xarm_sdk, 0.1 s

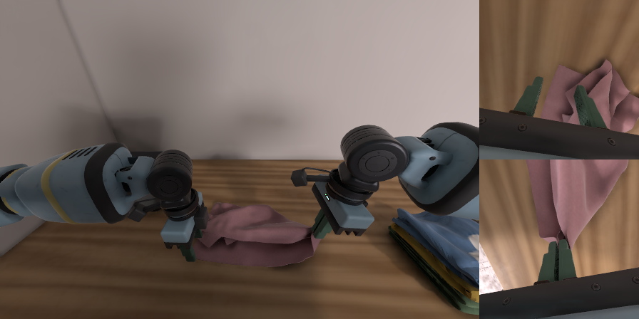R 481 -179 860, 6 11 -99, 100 0 6, 3. L 482 109 809, 0 -5 -100, 100 -5 0, 48. Base. Head 0 30. Camera 249 0 1181, 87 0 -50, 0 -100 0
right.set_servo_cartesian([481.2, -179.1, 860.2, 176.8, -6.1, 90.1])
right.set_gripper_position(20)
left.set_servo_cartesian([482.0, 109.4, 808.7, 179.8, 2.7, 87.1])
left.set_gripper_position(371)
base.move(0.0, 0.0, 0.0)
head.move(0.0, 30.0)

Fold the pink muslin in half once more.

right.set_servo_cartesian([481.2, -178.9, 860.3, 176.8, -6.1, 90.1])
right.set_gripper_position(16)
left.set_servo_cartesian([483.9, 119.1, 793.7, 179.4, 1.1, 83.5])
base.move(0.0, 0.1, 0.0)
